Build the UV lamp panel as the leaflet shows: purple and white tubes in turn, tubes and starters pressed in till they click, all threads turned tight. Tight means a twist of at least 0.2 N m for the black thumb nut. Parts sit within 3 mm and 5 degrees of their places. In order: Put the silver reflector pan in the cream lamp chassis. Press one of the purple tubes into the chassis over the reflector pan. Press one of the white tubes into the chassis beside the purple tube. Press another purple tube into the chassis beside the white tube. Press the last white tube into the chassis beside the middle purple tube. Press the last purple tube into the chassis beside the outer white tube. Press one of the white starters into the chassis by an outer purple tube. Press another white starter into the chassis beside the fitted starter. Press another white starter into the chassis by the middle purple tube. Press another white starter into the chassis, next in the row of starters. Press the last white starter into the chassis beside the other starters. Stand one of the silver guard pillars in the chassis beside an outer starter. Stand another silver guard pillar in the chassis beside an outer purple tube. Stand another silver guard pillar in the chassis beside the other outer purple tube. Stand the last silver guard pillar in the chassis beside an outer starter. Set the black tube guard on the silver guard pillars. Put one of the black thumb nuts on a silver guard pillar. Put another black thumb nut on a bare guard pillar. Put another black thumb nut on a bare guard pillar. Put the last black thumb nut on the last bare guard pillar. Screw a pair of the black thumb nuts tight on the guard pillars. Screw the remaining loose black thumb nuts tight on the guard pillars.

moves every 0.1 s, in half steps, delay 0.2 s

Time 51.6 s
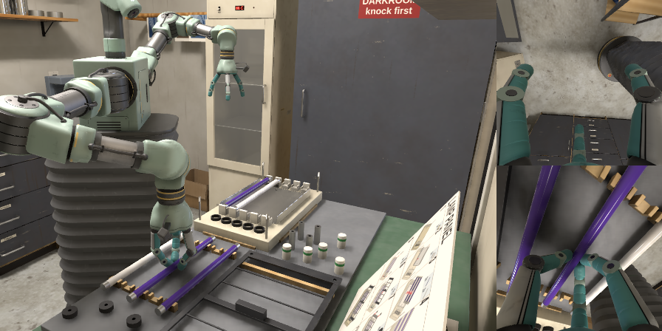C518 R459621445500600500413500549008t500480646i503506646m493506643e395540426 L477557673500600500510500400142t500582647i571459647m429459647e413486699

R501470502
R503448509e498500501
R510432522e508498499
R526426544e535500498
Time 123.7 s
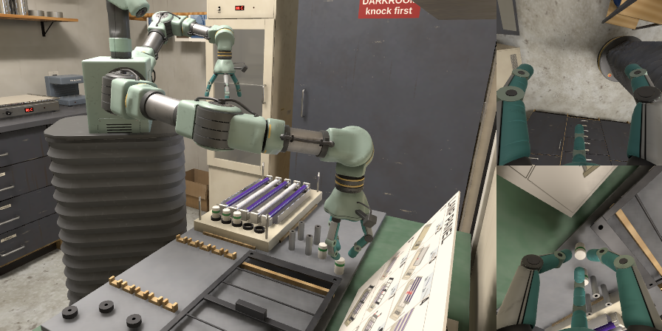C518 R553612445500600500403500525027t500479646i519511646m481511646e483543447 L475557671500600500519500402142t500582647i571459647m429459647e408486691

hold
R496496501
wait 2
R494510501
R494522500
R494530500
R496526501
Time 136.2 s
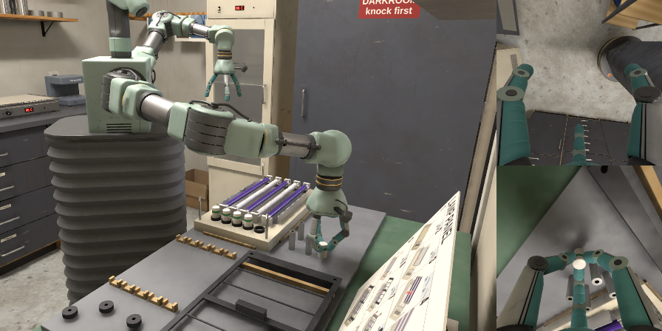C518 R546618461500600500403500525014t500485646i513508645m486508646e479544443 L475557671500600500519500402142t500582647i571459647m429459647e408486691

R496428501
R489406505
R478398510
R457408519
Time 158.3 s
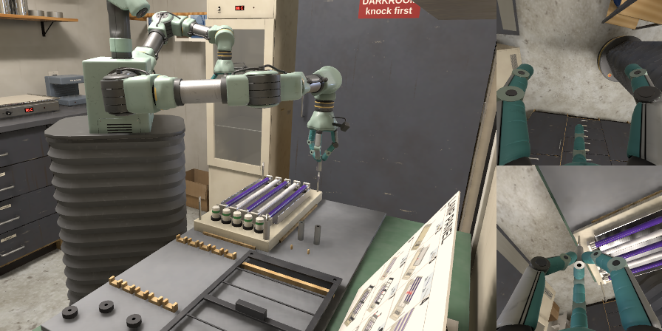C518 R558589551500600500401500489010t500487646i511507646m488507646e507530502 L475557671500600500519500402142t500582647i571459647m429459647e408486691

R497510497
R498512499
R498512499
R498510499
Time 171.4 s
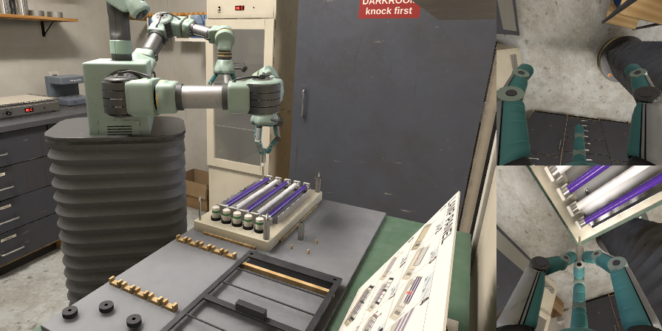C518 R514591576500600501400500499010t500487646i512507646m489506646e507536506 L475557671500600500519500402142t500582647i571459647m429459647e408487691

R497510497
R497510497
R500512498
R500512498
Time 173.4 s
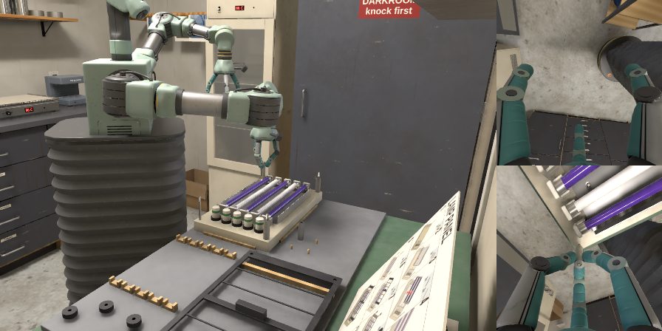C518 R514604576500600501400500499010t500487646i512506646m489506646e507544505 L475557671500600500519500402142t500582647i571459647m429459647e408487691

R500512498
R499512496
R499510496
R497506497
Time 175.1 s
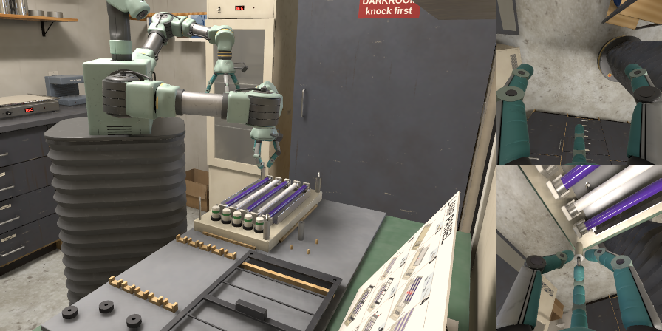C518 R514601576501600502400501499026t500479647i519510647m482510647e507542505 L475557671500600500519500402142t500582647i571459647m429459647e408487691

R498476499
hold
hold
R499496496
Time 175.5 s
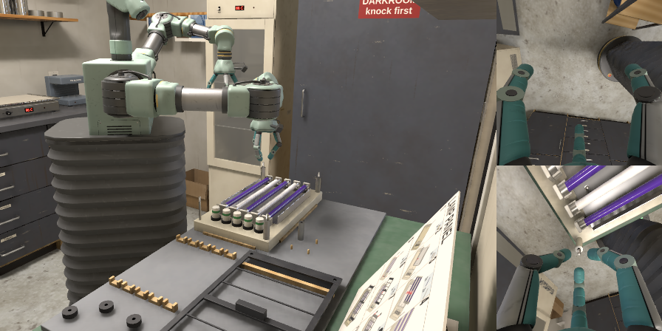C518 R514596577500600501400500499030t500477647i520511647m480511647e507538505 L475557671500600500519500402142t500582647i571459647m429459647e408487691

hold
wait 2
B500500496
B500500485
B500500469
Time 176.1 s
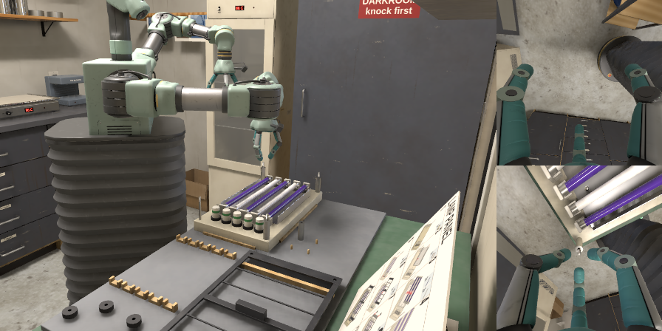C518 R514595576500600501400500499030t500477647i520511647m480511647e507538505 L475557671500600500518500402142t500582647i571459647m429459647e408487691

B500500452
B501500439
B501500430
B501500426
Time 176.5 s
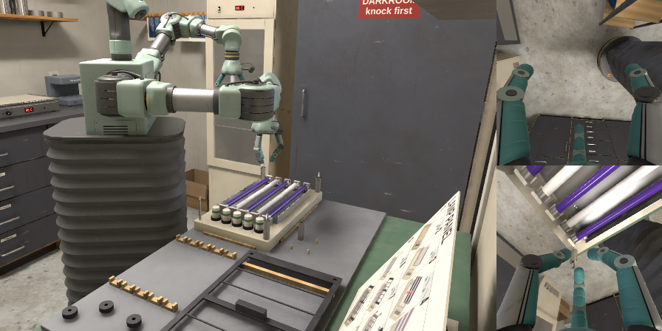C518 R515595562501600501401501511030t500477647i520511647m480511647e500538492 L488557661500600500507500400142t500582647i571459647m429459647e423487688

B500499425
B500500430
B500500438
B500500451
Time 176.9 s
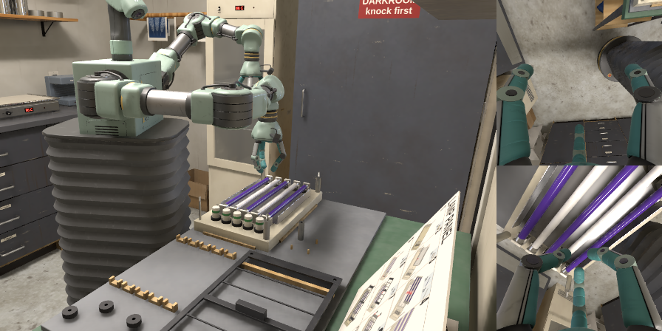C518 R514596538501600501405500531030t500477647i520511647m480511647e484538472 L507557640500600500486500401142t500582647i571459647m429459647e449487680

B500499467
B500500484
hold
hold
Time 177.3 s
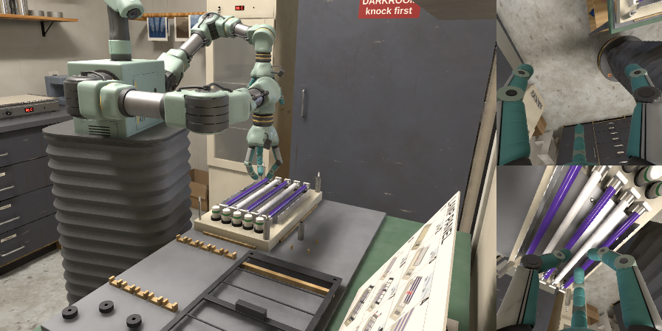C518 R510595526501600501409500540030t500477647i520511647m480511647e475538464 L514557628500600500476500403142t500582647i571459647m429459647e461487674

hold
hold
hold
R506498482t500503500i497499500m503499500
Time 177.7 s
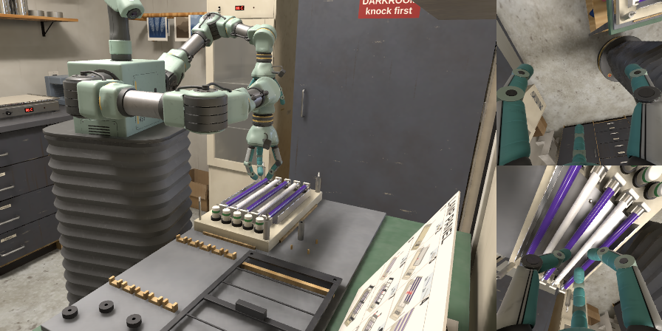C518 R510595526501600501408500540030t500477647i520511647m480511647e475538464 L514557629500600500476500403142t500582647i571459647m429459647e461487674

R517498466t500503499i496498498m504498498
R532498441t500503500i497499500m503499500
R543498422t500503499i496498498m504498498
R555498402t500500501i500500501m500500501
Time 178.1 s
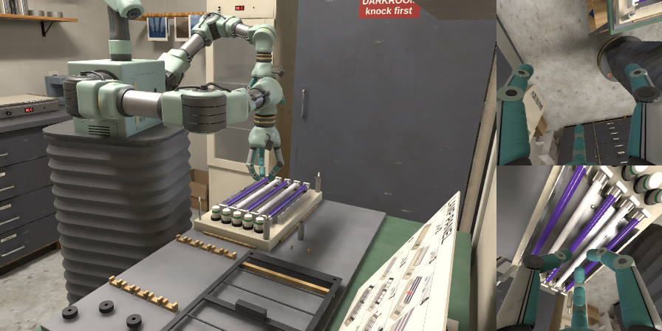C518 R513595521501600501408500540024t500480646i517510646m483510646e474538462 L514557629500600500476500403142t500582647i571459647m429459647e461487674

R561500390498500501500t500503499i497498499m503498499
R566506384t500499501i501500501m499501501
R564514385
R559524397i502501501m498501501
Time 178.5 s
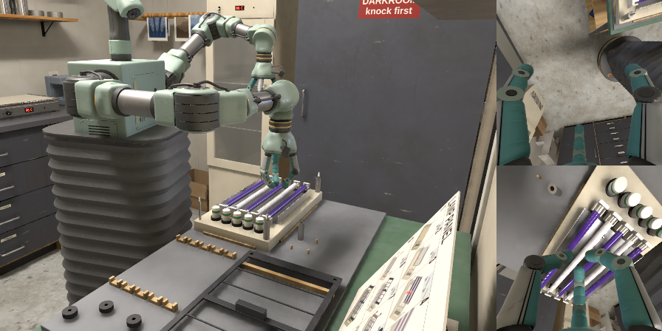C518 R524596503500600501408500540020t500482646i516509646m485509646e471536456 L514557628500600500476500403142t500582647i571459647m429459647e461487674

R548534413t500499500
R536544436
R522548457
R510544477
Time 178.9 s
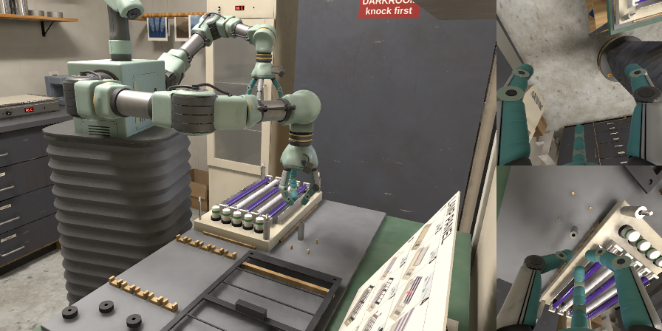C518 R534602487500600501409499540024t500480647i517510647m483510647e470538456 L514557629500600500476500403142t500582647i571459647m429459647e461487674

R504532489
R499518496
hold
hold
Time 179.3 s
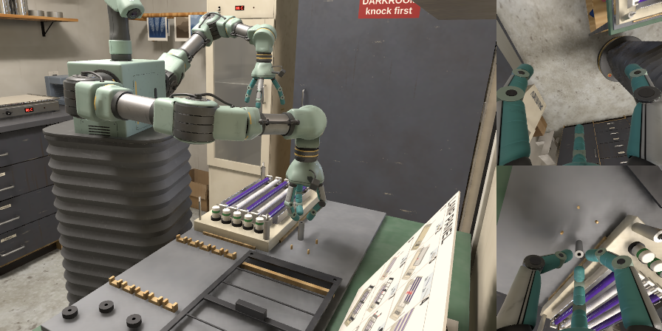C518 R536609484500600500408500540024t500480647i517510647m483510647e470542457 L514557629500600500476500403142t500582647i571459647m429459647e461487674

R497498500500500500500
hold
hold
R496510498
R494522499
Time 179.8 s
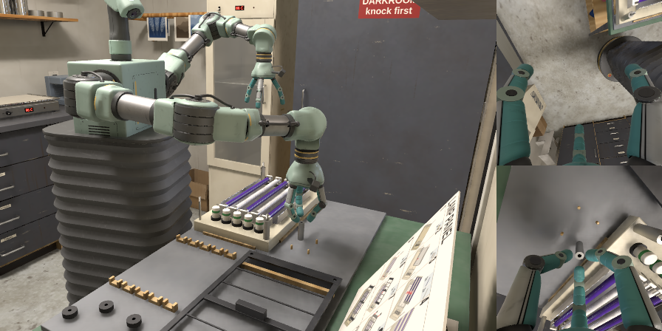C518 R536609484500600500408500540024t500480647i517510647m483510647e470542457 L514557629500600500476500403142t500582647i571459647m429459647e461487674

R494530499
R497526500
R497516500
R497506500
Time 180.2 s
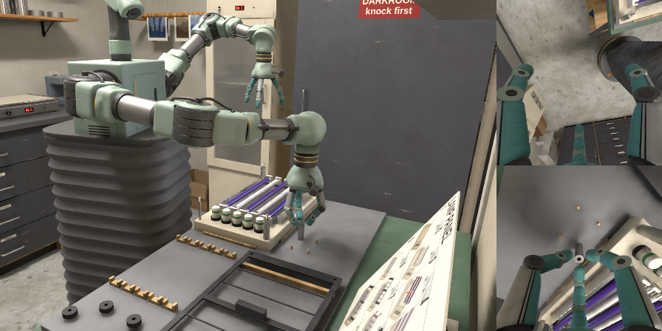C518 R536613484500600500408500540024t500480647i517510647m483510647e470545457 L514557629500600500476500403142t500582647i571459647m429459647e461487674

hold
hold
Rt500504500i496498500m504498500
Rt500505500m504497500
Rt500505500i495497500m504497500
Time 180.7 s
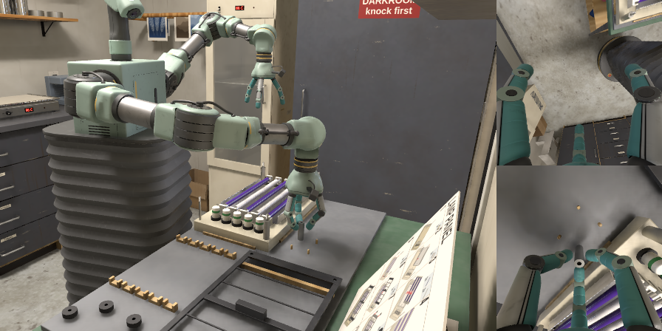C518 R536615484500600500408500540024t500480647i517510647m483510647e470546457 L514557629500600500476500403142t500582647i571459647m429459647e461487674

Rt500505500i495497500m505497500
Rt500505500i495497500m505498500
Rt500501500i499500500m505497500
Rt500503498i495497497m505497497
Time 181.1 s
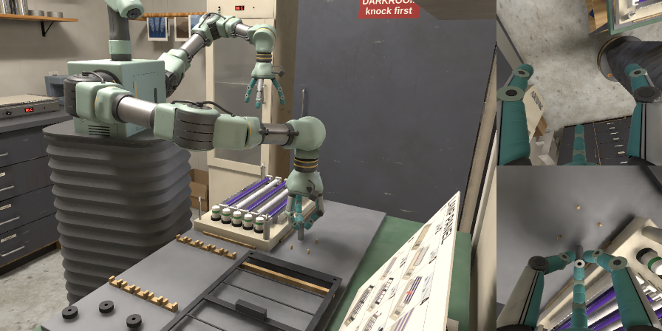C518 R536615484500600500408500540013t500486647i513507647m487507647e470546457 L514557629500600500476500403142t500582647i571459647m429459647e461487674

Rt500507496i490494494m509495494
R496496498t500509495i488493493m510494493
R497484500t500507496i490495494m508496495
R496468498t500506497i490495495
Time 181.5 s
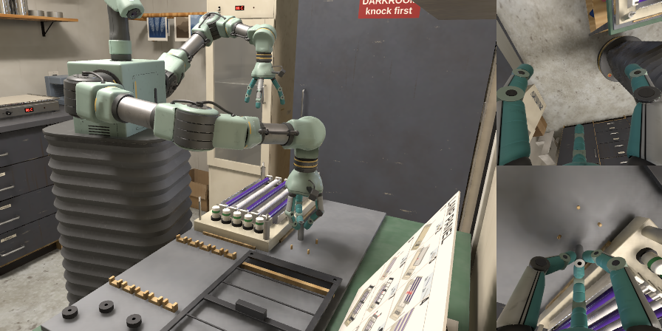C518 R536615484500600500408500540011t500486646i512507647m489506646e470546457 L514557629500600500476500403142t500582647i571459647m429459647e461487674

R493442501
R484420500i491494495
R467404503
R447404507
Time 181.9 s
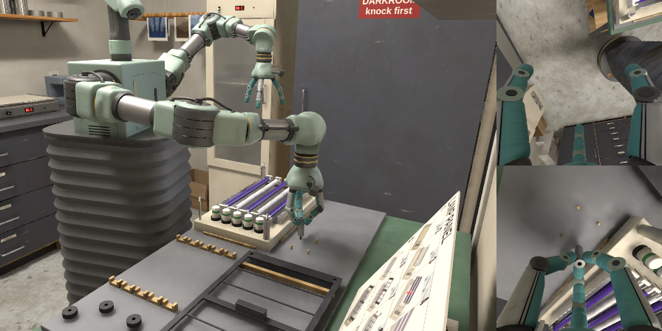C518 R535609484500600500408500540010t500487646i512507647m489506646e470541456 L514557629500600500476500403142t500582647i571459647m429459647e461487674

R416416510
R390432516t500507497i489494494m509496495
R365454520t500508496i488493493m511496494e442486434
R352472523t500509496i487492493m512495494e438498435
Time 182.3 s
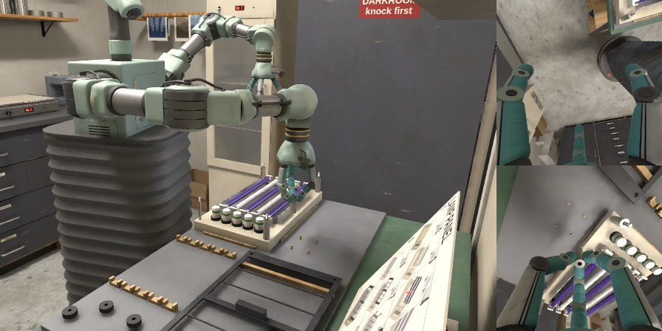C518 R525593486501600500408501540010t500487646i512507647m489506646e463532447 L514557629500600500476500403142t500582647i571459647m429459647e461487674

R345486524i487492492e440510441
R342494523m511495494
R348498524
R359500523
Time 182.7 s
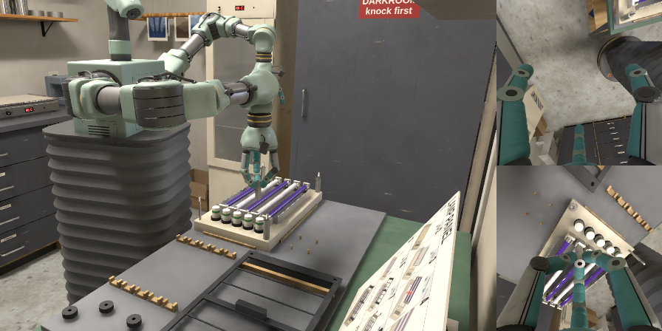C518 R500588490501600500408501540010t500487646i512507647m489506646e452532435 L514557629500600500476500403142t500582647i571459647m429459647e461487674

R380502519
R402502515
R428502512
R451502509
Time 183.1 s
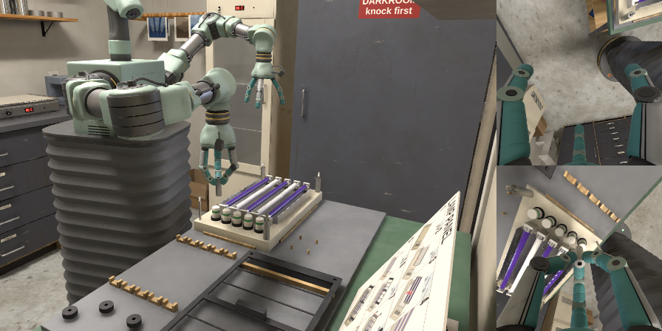C518 R476588493501600500408501540010t500487646i512507646m489506646e445534430 L514557628500600500476500403142t500582647i571459647m429459647e461487674

R471502505
hold
hold
R497498500501500502500
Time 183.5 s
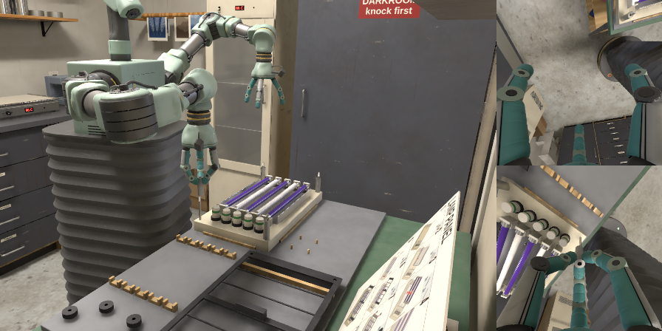C518 R468589495500600500408500540010t500487646i512507646m489506646e444535429 L514557628500600500476500403142t500582647i571459647m429459647e461487674

hold
hold
hold
hold
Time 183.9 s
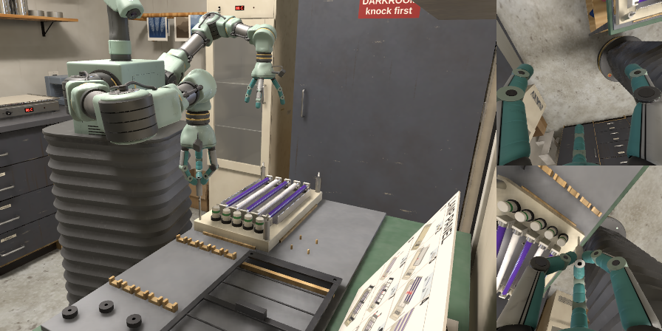C518 R468589495499600501408499540010t500487646i512507646m489506646e443535429 L514557628500600500476500403142t500582647i571459647m429459647e461487674

hold
R498496501
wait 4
R498500501497500500500
R500502503493500501500
R499506506
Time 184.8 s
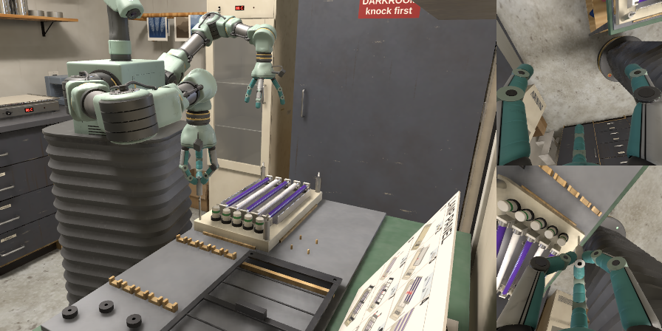C518 R468589495500600501408499540010t500487646i512507646m489506646e444535429 L514557628500600500476500403142t500582647i571459647m429459647e461487674

R498508504
R498512501
R497512500
R496512498
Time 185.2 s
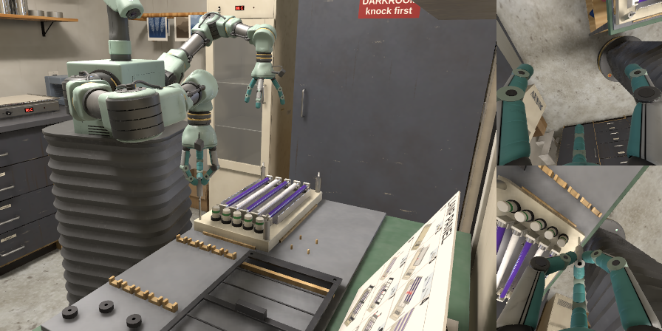C518 R468590496499600498409500540010t500487646i512507646m489506646e446535431 L514557629500600500476500403142t500582647i571459647m429459647e461487674

R497510500t501509496m511496495
R499512498
R499512498
R497512500
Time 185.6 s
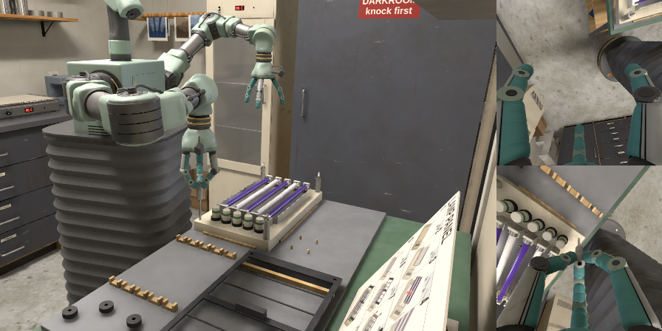C518 R468593496499600498408500540010t500487646i512507646m489506646e446537431 L514557628500600500476500403142t500582647i571459647m429459647e461487674

R497512500
R497498500
hold
hold
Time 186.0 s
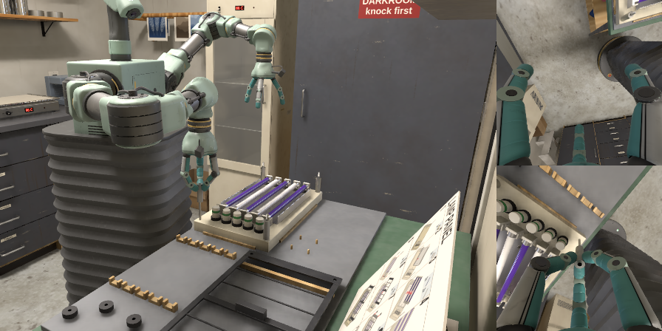C518 R468595496499600498408500540010t500487646i512507646m489506646e446538431 L514557629500600500476500403142t500582647i571459647m429459647e461487674

hold
hold
hold
hold
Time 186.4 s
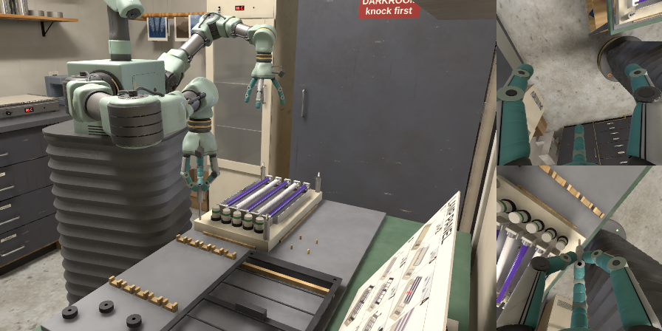C518 R468594495499600498408500540010t500487646i512507646m489506646e446537431 L514557628500600500476500403142t500582647i571459647m429459647e461487674

R497498500
R497500500
hold
R496500501
R494500502
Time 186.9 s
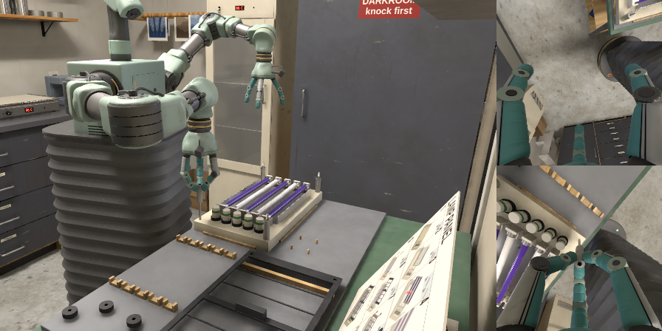C518 R468594496499600498408500540010t500487646i512507646m489506646e446538431 L514557628500600500476500403142t500582647i571459647m429459647e461487674

hold
R496500498
hold
R498502497
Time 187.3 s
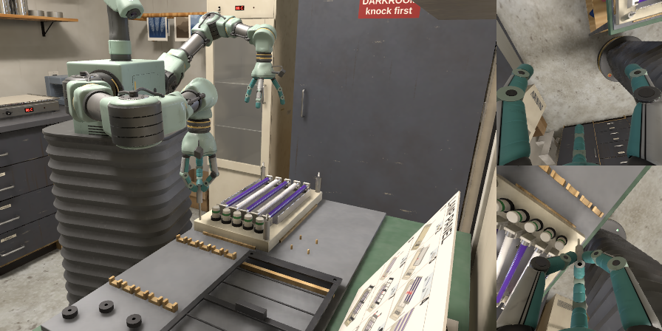C518 R468594496499600498408500540010t500487646i512507646m489506646e446538431 L514557628500600500476500403142t500582647i571459647m429459647e461487674

R499504498
R498508501
R498510501
R498512501
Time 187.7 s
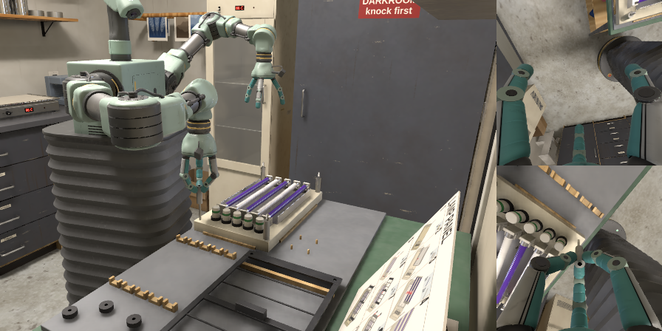C518 R468595496499600498408500540010t500487646i512507646m489506646e446538431 L514557629500600500476500403142t500582647i571459647m429459647e461487674

R497512500
R497512500
R497510500
R497512500
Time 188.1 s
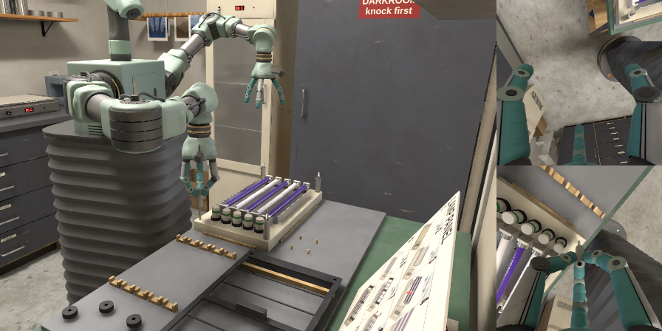C518 R468598496499600498408500540010t500487646i512507646m489506646e446540431 L514557628500600500476500403142t500582647i571459647m429459647e461487674

R497512500
R497512500
R497512500
R497512500
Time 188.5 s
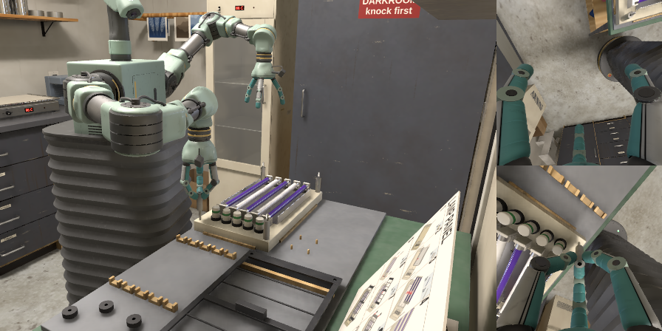C518 R468601496499600498408500540010t500487646i512507646m489506646e446542431 L514557628500600500476500403142t500582647i571459647m429459647e461487674

R497512500
R497510500
R497510500
R497512500
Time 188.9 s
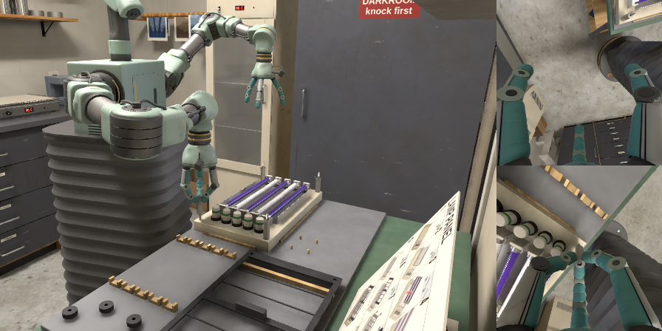C518 R468603496499600498408500540010t500487646i512506646m489506646e446543431 L514557628500600500476500403142t500582647i571459647m429459647e461487674

R497512500
R497512500
R497512500
R497512500
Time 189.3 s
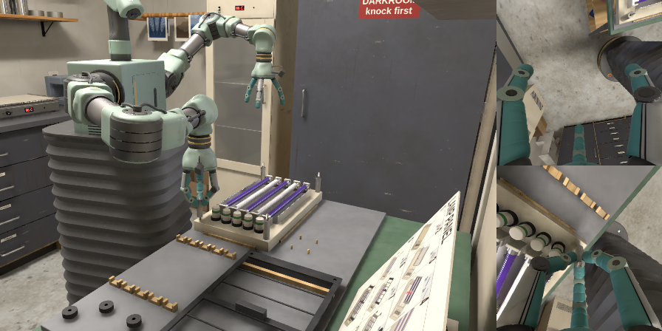C518 R468605496499600498408500540010t500487646i512506646m489506646e446545431 L514557628500600500476500403142t500582647i571459647m429459647e461487674

R497510500
hold
R497502500
hold
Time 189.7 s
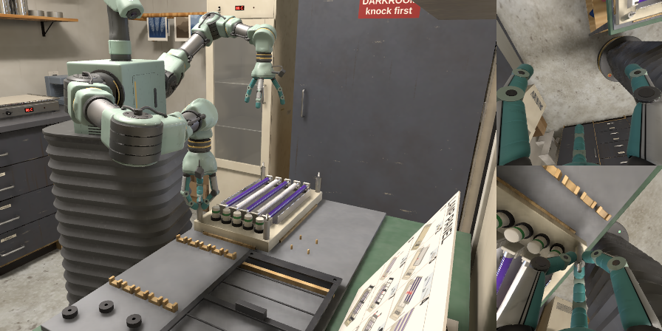C518 R468607496499600498408500540010t500487646i512506646m489506646e446546431 L514557628500600500476500403142t500582647i571459647m429459647e461487674

hold
R497498500t501506497i491495495m507497496
R497496500t500502499i497498499m502499499
Rt500499500i501500500m499500500
R497492500t500498500i502501500m498501500
R497484500t500497500i503502500m497502500
R499470498t500496500i504502500m496503500
R501448494t500490500i508505500m491506500
